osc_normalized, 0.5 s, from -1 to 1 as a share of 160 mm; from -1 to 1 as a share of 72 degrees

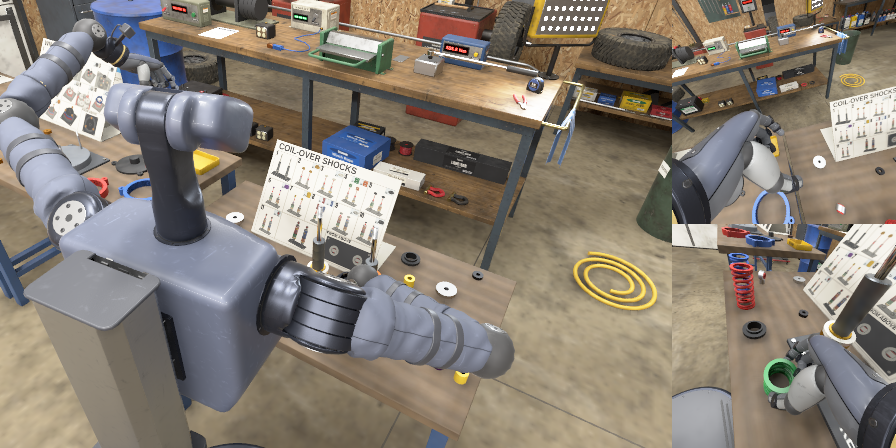R 366 -47 800, -33 31 -89, 70 71 -1, 31, tips 15 15 124, 15 79 125, 6 43 68, -10 40 61, -21 40 55. L 580 482 1182, 0 -45 -89, -100 1 0, 47, tips 15 -4 124, 15 -89 125, 6 -43 74, -10 -40 66, -21 -39 59. Base. Camera -372 -400 1687, 75 29 -60, 39 -92 5

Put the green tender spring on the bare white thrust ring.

[0.015, 0.033, 0.280, 0.000, 0.000, -0.007, 0.66, 0.000, 0.000, 0.000, 0.000, 0.000, 0.000, 0.000, 0.000, -0.015, 0.001, 0.008, -0.015, -0.005, 0.010, -0.021, 0.000, 0.000, 0.000, 0.000, 0.000, 0.000, 0.01, 0.000, 0.000, 0.000, 0.000, 0.000, 0.000, 0.000, 0.000, 0.000, 0.000, 0.000, 0.000, 0.000, 0.000, 0.000, 0.000, 0.000, 0.000]
